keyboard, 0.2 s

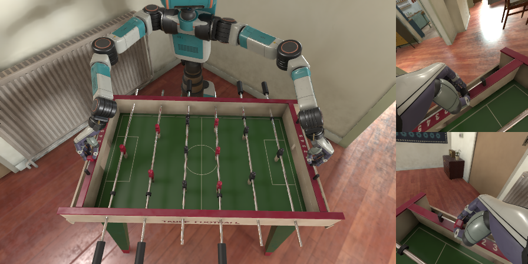R -417 824 462, 12 86 -50, -99 9 -8, 19, tips 15 31 121, 21 65 123, 4 65 123, -12 59 120, -28 62 108. L 499 823 450, -14 96 -24, -99 -11 11, 19, tips 15 -31 121, 20 -65 123, 3 -64 122, -12 -60 120, -27 -62 108. Camera 978, 2 81 58, 100 -3 0

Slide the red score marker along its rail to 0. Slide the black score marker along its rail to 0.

R> a1 f1 s8 x15 thumb 1 6 -5 index 0 -4 -2 middle 1 -2 -2 L> a1 s9 x15 thumb 0 -2 0 index 1 1 1 middle 1 1 0 ring 0 2 0 little 0 1 0
